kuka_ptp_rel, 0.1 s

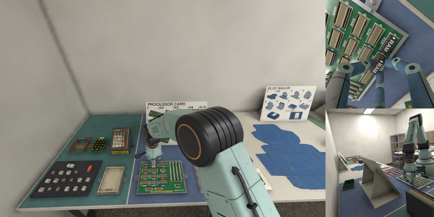R joints -26 36 90 -5 46 29, 473 243 40, -1 0 -100, 100 1 -1, 23, tips 0 -19 147, 17 10 146, -16 10 146. Torso joints 246. Base. Camera 63 207 690, 83 -3 -56, -4 -100 0

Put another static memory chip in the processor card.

PTP_REL {A1 0.03, A2 0.29, A3 -0.03, A4 -0.02, A5 -0.25, A6 0.00}
GRIP(19.5)
